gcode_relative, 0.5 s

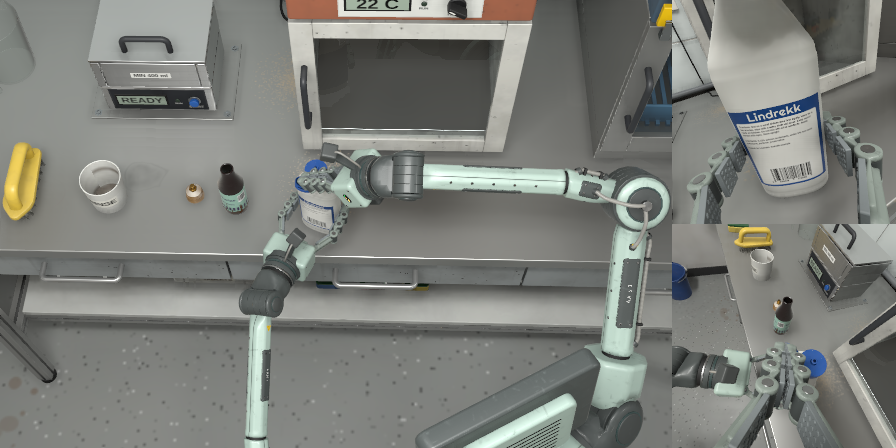R 666 -127 248, 71 21 -67, 29 -96 0, 0. L 700 -173 69, 38 -91 -17, -92 -38 0, 78. Camera 27 339 1565, 37 -30 -88, -68 -73 -4

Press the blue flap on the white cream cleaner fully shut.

T1 G91 G1 X-11.6 Y24.4 Z-29.3 A0.0 B0.0 C0.0 S0.3
T2 G91 G1 X0.0 Y-0.1 Z0.0 A0.0 B0.0 C0.0 S75.0
